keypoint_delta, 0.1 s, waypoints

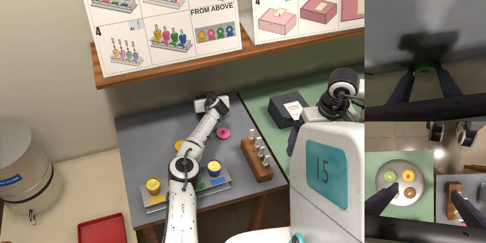R 355 762 543, 0 100 0, -100 0 -9, 128. L 53 915 928, -13 58 81, -99 0 -16, 51. Base. Camera 932, -3 75 66, 100 5 0

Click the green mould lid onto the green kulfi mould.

R500500500 L500500500510500501491500498 B500500500
